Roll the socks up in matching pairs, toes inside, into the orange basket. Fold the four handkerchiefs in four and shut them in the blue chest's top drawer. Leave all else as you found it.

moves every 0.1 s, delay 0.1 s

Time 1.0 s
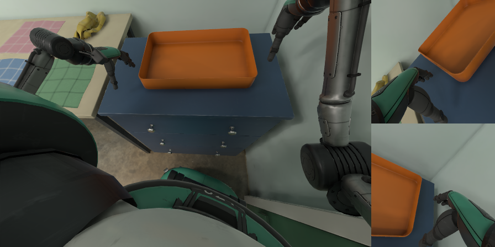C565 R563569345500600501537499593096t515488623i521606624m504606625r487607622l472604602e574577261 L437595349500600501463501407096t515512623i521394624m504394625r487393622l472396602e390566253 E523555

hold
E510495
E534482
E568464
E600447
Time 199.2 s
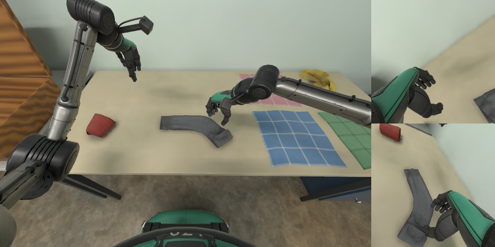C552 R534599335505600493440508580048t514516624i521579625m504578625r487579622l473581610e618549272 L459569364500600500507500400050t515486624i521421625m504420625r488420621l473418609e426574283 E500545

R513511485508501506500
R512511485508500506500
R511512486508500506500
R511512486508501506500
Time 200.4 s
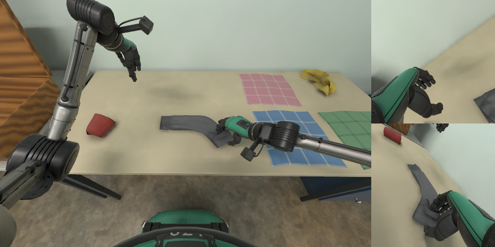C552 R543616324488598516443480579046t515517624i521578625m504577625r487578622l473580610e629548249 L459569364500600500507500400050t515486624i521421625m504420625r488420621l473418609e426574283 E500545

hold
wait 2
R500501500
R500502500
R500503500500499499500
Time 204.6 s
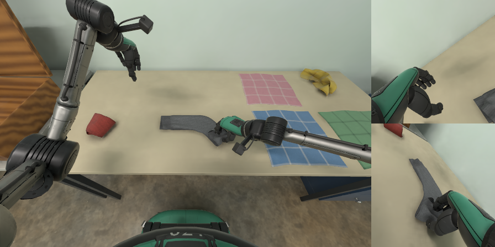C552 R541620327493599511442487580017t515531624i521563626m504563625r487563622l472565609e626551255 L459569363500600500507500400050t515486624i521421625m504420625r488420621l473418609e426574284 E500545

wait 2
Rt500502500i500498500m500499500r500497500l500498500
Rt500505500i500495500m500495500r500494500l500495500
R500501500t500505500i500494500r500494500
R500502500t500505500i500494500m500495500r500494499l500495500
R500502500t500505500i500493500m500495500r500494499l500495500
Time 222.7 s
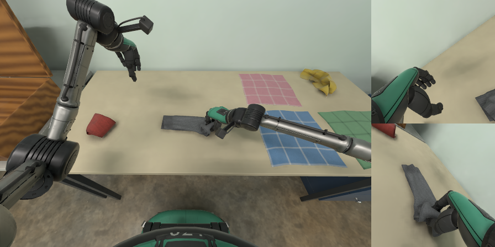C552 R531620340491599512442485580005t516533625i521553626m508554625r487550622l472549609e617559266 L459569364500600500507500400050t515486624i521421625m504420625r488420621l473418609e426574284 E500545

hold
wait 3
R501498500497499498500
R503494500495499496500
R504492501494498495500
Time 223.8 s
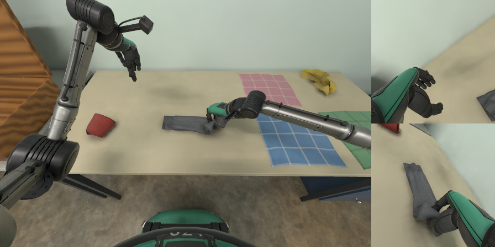C552 R533616340501600500439501579005t516533625i521553626m508554625r487549622l472549609e616556270 L459569364500600500507500400050t515486624i521421625m504420625r488420621l473418609e426574283 E500545

R500491503492494492500
R498491504491493492500
R498491504491493492500
R499492503491493492500
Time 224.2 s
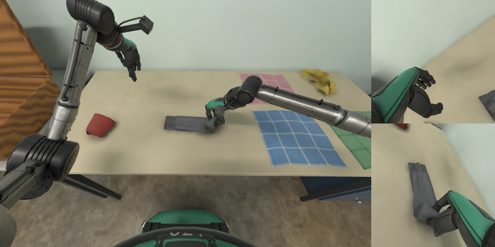C552 R533613340510599490434514574005t517533625i521553626m508554625r487549622l472549609e612554276 L459569364500600500507500400050t515486624i521421625m504420625r488420621l473418609e426574283 E500545

R499492503491493491500t505547473i497472486
R499492503491493491500
R498491503492493492500
R496492503493493492500
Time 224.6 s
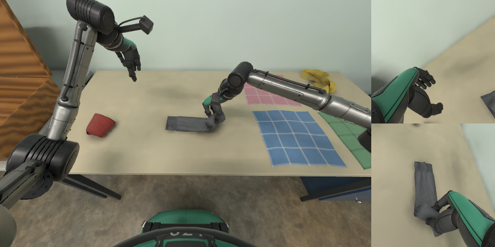C552 R534609341526594478429534562005t517533625i522553626m508553625r487548622l472549609e605551284 L459569364500600500507500400050t515486624i521421625m504420625r488420621l473418609e426574283 E500545

R493494503494492491500
R492496503494492491500
R492496503494492491500t504548473m497487494
R491496503494491491500
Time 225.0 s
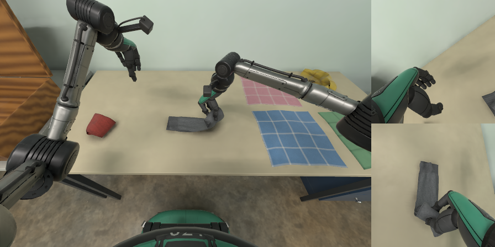C552 R532607342538589474428546552005t518533625i522553626m508553625r487548622l472549609e597549290 L459569364500600500507500400050t515486624i521421625m504420625r488420621l473418609e426574283 E500545

R491495503494491491500
R492496503494492490500i496471485
R493496503495492491500
R495497501497495495500
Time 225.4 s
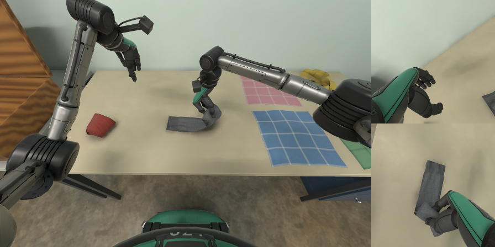C552 R529605343553580472430560538005t518533625i522553626m508553625r487548622l472549609e586547296 L459569364500600500507500400050t515486624i521421625m504420625r488420621l473418609e426574283 E500545

Rt504548472
hold
hold
R500500500
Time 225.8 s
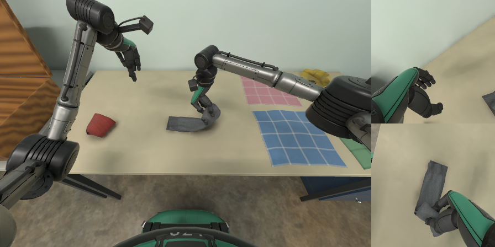C552 R528604344558577472431564534005t518533625i522553626m508552625r487548622l472549609e582547298 L459569364500600500507500400050t515486624i521421625m504420625r488420621l473418609e426574283 E500545

R499500500499500499500
R499501500
hold
hold
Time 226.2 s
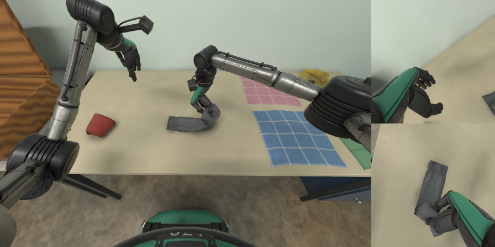C552 R528604344558576472431565533005t518533625i522553626m508552625r487548622l472549609e581547298 L459569364500600500507500400050t515486624i521421625m504420625r488420621l473418609e426574283 E500545

hold
R497501499499497496500
R493503499497494492500
R490503500496493490500e474495507
R491503499496493490500e473495506
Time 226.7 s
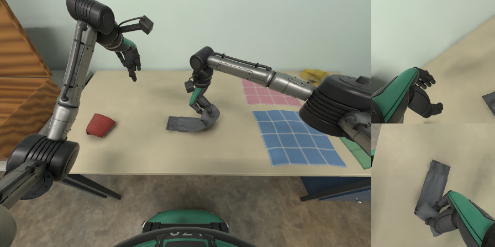C552 R527605344562574473433567531004t518533625i522552626m508552625r487548622l472549609e577547299 L459569364500600500507500400050t515486624i521421625m504420625r488420621l473418609e426574283 E500545

R491503499497493490500
R491503499497492490500
R491504499496492490500
R492504499496493490500
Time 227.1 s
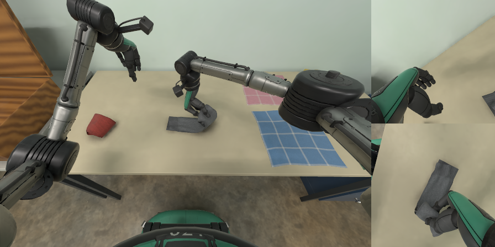C552 R523606344576561477442579519004t519533625i522552626m508552625r487548622l472549609e566546301 L459569364500600500507500400050t515486624i521421625m504420625r488420621l473418609e426574283 E500545

R493507499497495491500
R494509499498496492500
R494510498499496492500
R495510498499496492500
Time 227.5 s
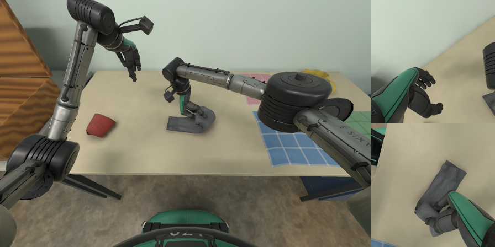C552 R521608344584551480451586511004t519533625i522552626m508552625r487548622l472549609e554547301 L459569364500600500507500400050t515486624i521421625m504420625r488420621l473418609e426574283 E500545

R495511498498497492500
R495510499498497492500
R496505499
hold
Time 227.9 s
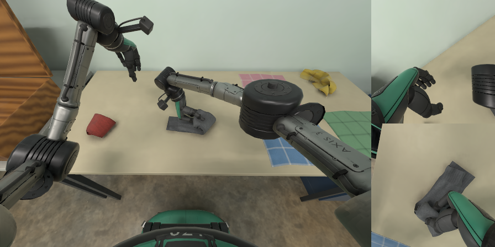C552 R519613343591539483462592507004t519533625i522552626m508552625r487548622l472549609e543549298 L459569364500600500507500400050t515486624i521421625m504420625r488420621l473418609e426574283 E500545

hold
hold
hold
hold
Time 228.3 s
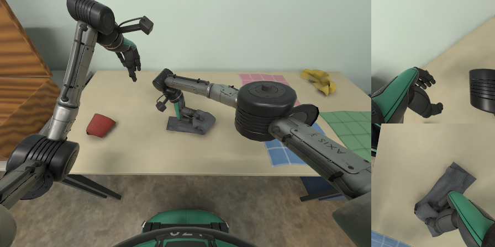C552 R518613343591538484463592507004t519533625i522552626m508552625r487548622l472549609e542550298 L459569364500600500507500400050t515486624i521421625m504420625r488420621l473418609e426574283 E500545

hold
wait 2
R500499500500500500500t502544476i497475488m497489494r500501500l500502500
R500499500500500501500t499525489i499491495m497499497r500509501l498508501
R500499499501500502500t497501498i499510499m498513500r499516501l499518501
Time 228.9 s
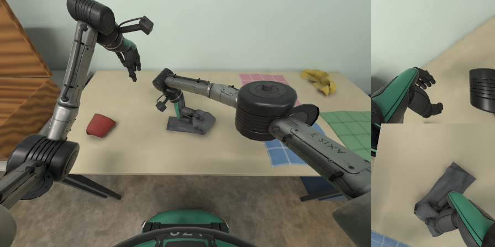C552 R518613343591538484462592507005t518533625i521553626m505552625r487549622l472550609e543550298 L459569364500600500507500400050t515486624i521421625m504420625r488420621l473418609e426574283 E500545

Rt497491500i499510499m500517501r500518500l500516500
R500500500500500502500t497488500i499515498m500515501l501511499
R500500500500500502500t497489500i500513499m500508501r501507499l501507499
Rt499497500i500506500m500501500
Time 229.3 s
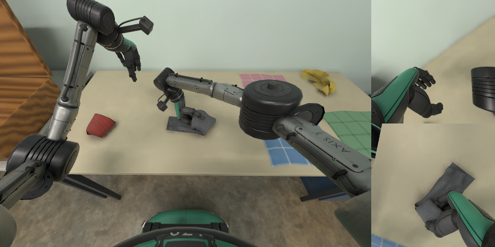C552 R518613343590541484459591507029t515525624i521568625m504570625r487568622l472568609e545549299 L459569364500600500507500400050t515486624i521421625m504420625r488420621l473418609e426574283 E500545

R500499500500500502500i500500501l501503500
Rt501502500i500497501
R500499500501500502500
R500500499501500502500
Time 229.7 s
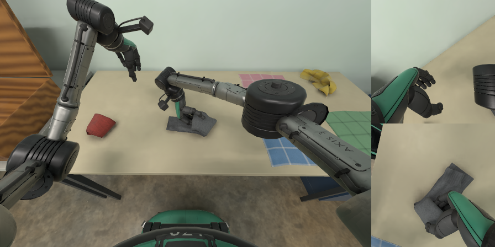C552 R518613343589543484457590507031t515524624i521570626m504570625r488570621l473572609e547549299 L459569364500600500507500400050t515486624i521421625m504420625r488420621l473418609e426574283 E500545

R500500500501500502500t500498500i500502500m500502500r500502500l500502500
R495499500501500505500
R491498501501500508500m500501500
R490498501501500510500
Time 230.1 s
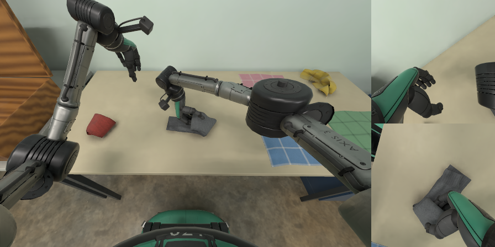C552 R517613343586549485452587509034t515522624i521571626m504572625r488571621l473574609e549549299 L459569364500600500507500400050t515486624i521421625m504420625r488420621l473418609e426574283 E500545

R490498501502500511500
R490498501502500510500
R491498501502500510500t500498500i500502500m500502500r500503500l500503500
R492495500502501512500t500495500i500505500m500505500r500505500l500505500e518497502
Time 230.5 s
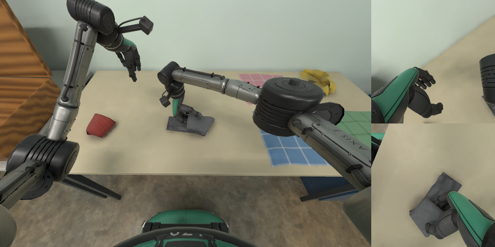C552 R512613344578561487440579511035t515522624i521572626m504571625r488572621l473574609e554549300 L459569364500600500507500400050t515486624i521421625m504420625r488420621l473418609e426574283 E500545

R494490500503502513500e524495502
R495488501503502514500
R495488501502502514500r500501500
R495487500502502514500
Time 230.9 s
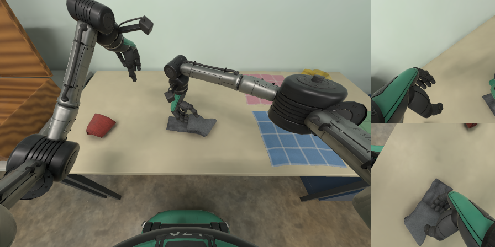C552 R509610344566574488428567514044t515518624i521576626m504576625r488576622l473578609e563548301 L459569364500600500507500400050t515486624i521421625m504420625r488420621l473418609e426574283 E500545

R496487500503502514500t500498500i500501500m500502500r500502500l500502500
R503489500504502514500t500493500i500507500m500507500r500508500l500505500
R511490499504502514500t500487500i500512500m500513500r500513500l500512499
R515490498503503515500t500488500i500511500m500511500r500511500l500511499
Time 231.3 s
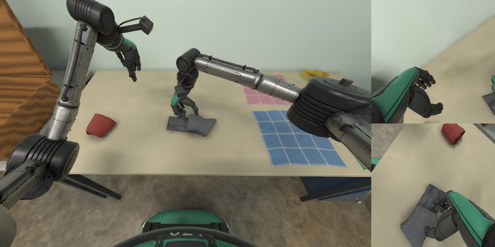C552 R508605344547588491415548520053t515513624i521581626m504581625r488582622l472583609e574548299 L459569364500600500507500400050t515486624i521421625m504420625r488420621l473418609e426574283 E500545

R515490498503503515500
R515490498504503515500
R515490498504503514500
R515490497504503514500
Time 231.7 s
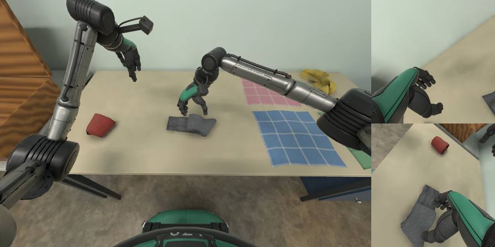C552 R514601344526596494407527525072t515503624i521590626m504590625r488590622l472592608e589551294 L459569364500600500507500400050t515486624i521421625m504420625r488420621l473418609e426574283 E500545

R515490498504503514500
R515490498504503515500e529502480
R515491498503502514500
R509494499502501509500
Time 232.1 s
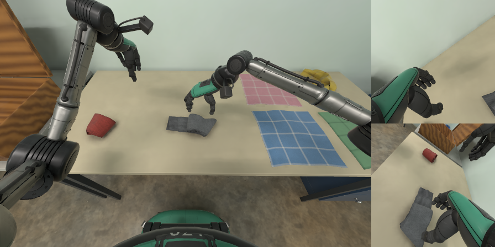C552 R519597343505600500405505530072t515503624i521590626m504590625r488590622l472592608e603553285 L459569364500600500507500400050t515486624i521421625m504420625r488420621l473418609e426574283 E500545

hold
R500500500
hold
hold
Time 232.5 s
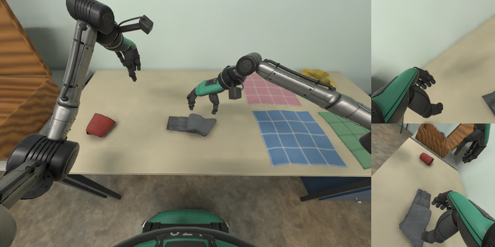C552 R520596343500600501405500530072t515503624i521590626m504590625r488590622l472592608e607553282 L459569364500600500507500400050t515486624i521421625m504420625r488420621l473418609e426574283 E500545

hold
R497504500501498504500t500501500i500502500r500498500l500499500
R495508501502496508500t501507501i500499500m500498500
R494511502502495510500t500502500i500500499r500499500
R494510502502494511500t500504500m500499500
